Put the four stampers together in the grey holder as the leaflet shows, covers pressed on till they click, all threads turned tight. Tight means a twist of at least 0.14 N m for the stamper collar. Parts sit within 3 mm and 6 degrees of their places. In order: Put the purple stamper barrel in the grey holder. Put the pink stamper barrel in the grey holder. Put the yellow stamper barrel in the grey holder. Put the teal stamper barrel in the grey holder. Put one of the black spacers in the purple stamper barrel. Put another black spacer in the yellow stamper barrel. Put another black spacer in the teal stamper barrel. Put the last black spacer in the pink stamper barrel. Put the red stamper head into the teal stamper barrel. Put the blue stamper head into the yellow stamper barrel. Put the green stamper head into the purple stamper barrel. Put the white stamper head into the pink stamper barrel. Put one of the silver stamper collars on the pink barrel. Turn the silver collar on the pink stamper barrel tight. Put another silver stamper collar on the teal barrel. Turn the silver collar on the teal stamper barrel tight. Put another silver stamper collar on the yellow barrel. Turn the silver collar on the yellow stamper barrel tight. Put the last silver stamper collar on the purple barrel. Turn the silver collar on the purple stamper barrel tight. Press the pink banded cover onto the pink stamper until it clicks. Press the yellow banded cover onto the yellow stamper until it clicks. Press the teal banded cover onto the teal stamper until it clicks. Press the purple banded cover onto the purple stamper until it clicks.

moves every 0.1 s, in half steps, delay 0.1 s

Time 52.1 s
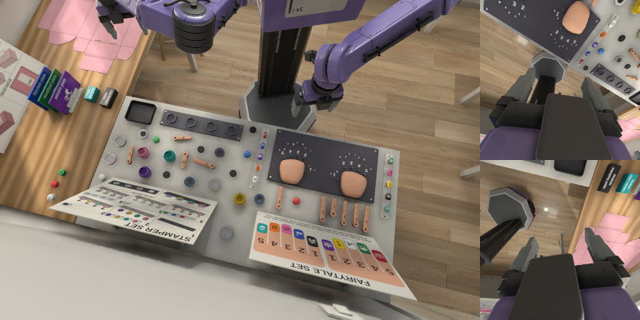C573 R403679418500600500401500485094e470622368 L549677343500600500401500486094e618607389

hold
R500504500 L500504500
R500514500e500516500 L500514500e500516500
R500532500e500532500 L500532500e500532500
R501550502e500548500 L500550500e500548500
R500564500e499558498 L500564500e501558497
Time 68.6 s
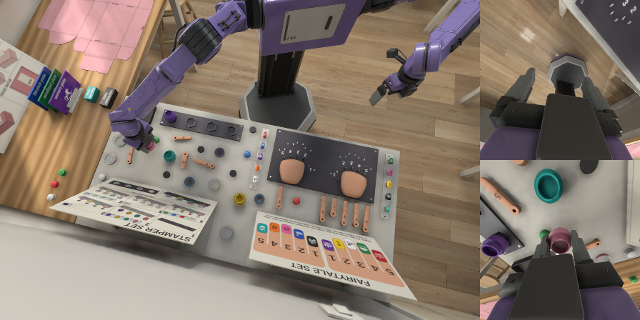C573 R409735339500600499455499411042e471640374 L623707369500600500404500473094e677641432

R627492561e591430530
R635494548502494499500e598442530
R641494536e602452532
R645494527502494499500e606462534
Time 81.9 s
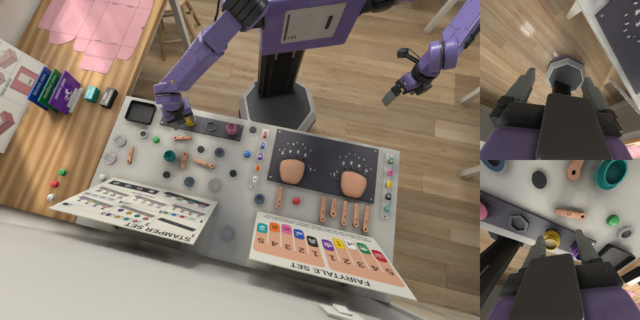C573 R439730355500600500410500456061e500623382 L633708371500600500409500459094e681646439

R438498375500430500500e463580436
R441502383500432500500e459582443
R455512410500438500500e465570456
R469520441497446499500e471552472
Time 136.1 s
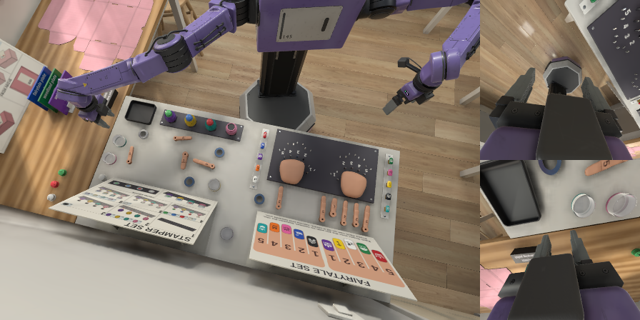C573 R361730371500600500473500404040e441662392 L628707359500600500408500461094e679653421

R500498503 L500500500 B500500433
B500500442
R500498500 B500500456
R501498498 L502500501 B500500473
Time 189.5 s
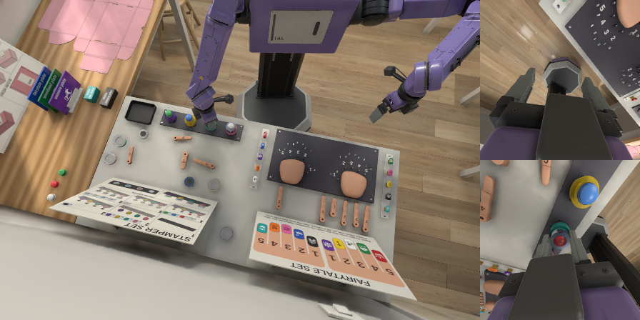C573 R465733360500600500472500596038e497614403 L620707354500600500407500462094e675654418

R500502500500640500500e541518490
R500502500500646500500e520510494
R500502500500646500500e506504497
R500502500500646500500e497500500
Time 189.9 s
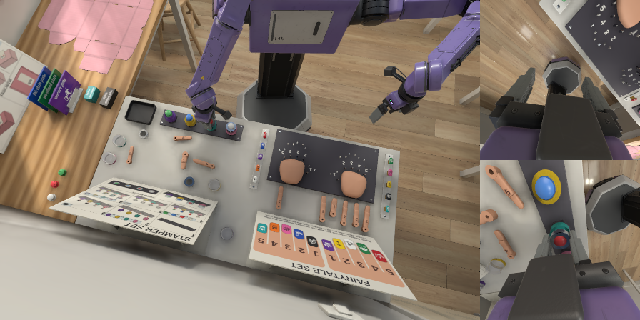C573 R465734360500600500547500588038e502616402 L620707354500600500407500462094e675654418

R500502500500646500500e497500500
R500502500500646500500e497500500
R500502500500648500500e500500497
R500502500500648500500e500500497
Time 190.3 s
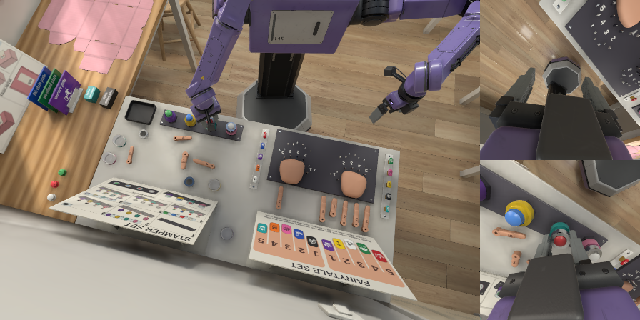C573 R465734360500600500596500527038e502616402 L620707354500600500407500462094e675654418

R500502500500646500500e500500497
R500502500500646500500e496500499
R500502500500646500500e497500500
R500502500500648500500e497500500
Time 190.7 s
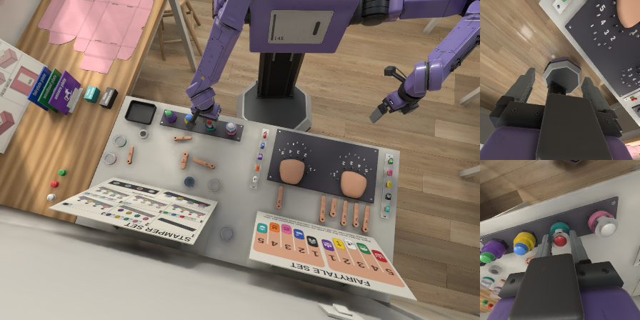C573 R465734360500600500591500459038e502616402 L620707354500600500407500462094e675654418

R500500500500648500500e497500500
R500500500500646500500e497500500
R500500500500646500500e501502499
R500502500500646500500e499500499
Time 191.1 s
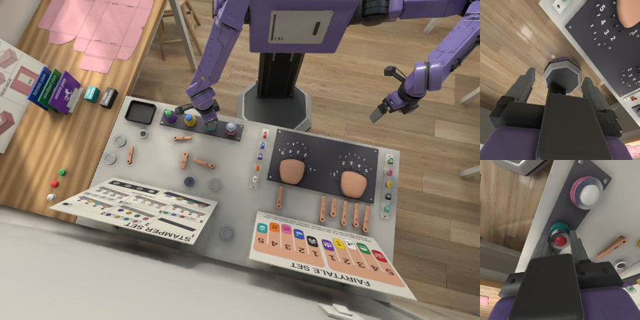C573 R465734360500600500524500403038e502616402 L620708354500600500407500462094e675654418

R500502500500646500500e500502497
R500502500500646500500e499500499
R500502500500646500500e497500500
R500502500500648500500e497500500
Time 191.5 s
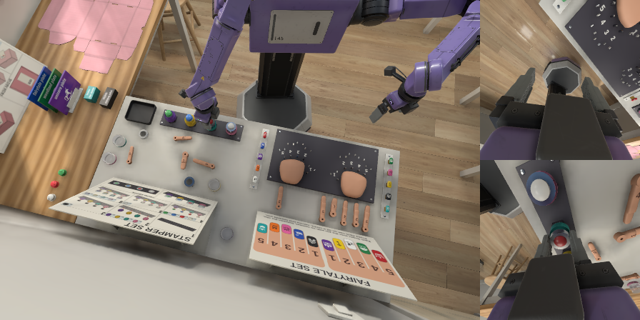C573 R465734360500600500447500415038e502616402 L620707354500600500407500462094e675654418

R500502500500648500500e501502499
R500502500500648500500e499500499
R500502500500646500500e501502499
R500502500500646500500e499500499
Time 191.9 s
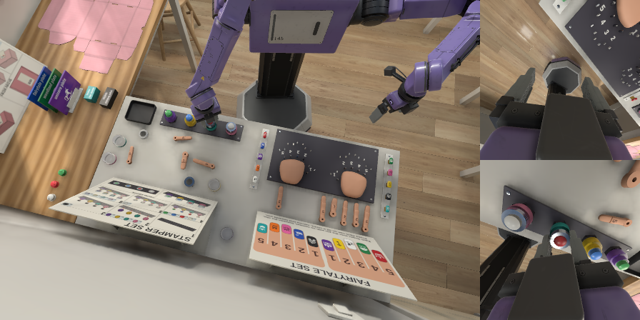C573 R465734360500600500402500479038e502616402 L620707354500600500407500462094e675654418

R500502500500646500500e499500499
R500502500500648500500e499500499
R500502500500642500500e496500499
R500500500500608500500
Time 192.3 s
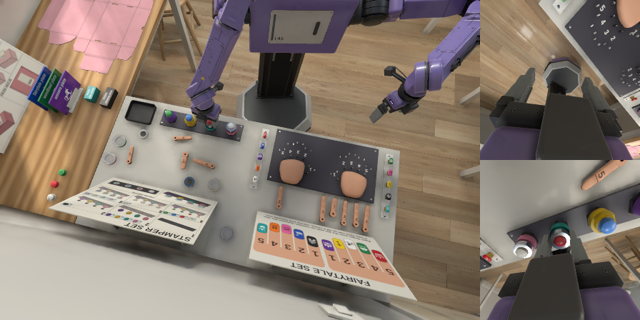C573 R465734360500600500417500556038e502616402 L620707354500600500407500462094e675654418

R500500500500568500510e501502499
R500500500500534500509
R500500500500508500500
R500500500500462500500e494498500
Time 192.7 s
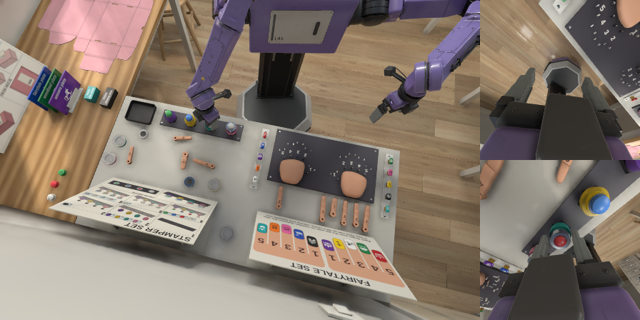C573 R465734360500600500437500578047e503616402 L620707354500600500407500462094e675654418

R500500500500416500500e490498501
R500500500501378499500
R500500500501360499500e467488507
R500500500500354500500e469488506
